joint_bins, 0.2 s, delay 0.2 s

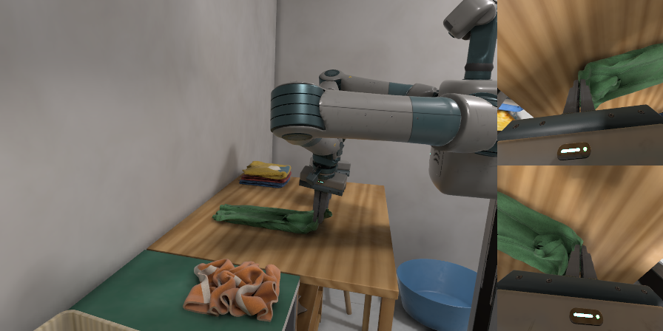R joints 102 27 -120 132 -105 61 -2, 439 -82 810, 7 9 -99, -94 -32 -10, 4. L joints 97 31 -115 132 -110 54 8, 442 40 817, 7 -31 -95, 99 -13 12, 4. Torso joints 633. Base. Camera 333 1152 1254, 28 -93 -24, -96 -30 1

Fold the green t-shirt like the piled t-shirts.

131 135 132 116 141 123 112 0 133 126 131 114 146 133 114 0 128 128 128 128
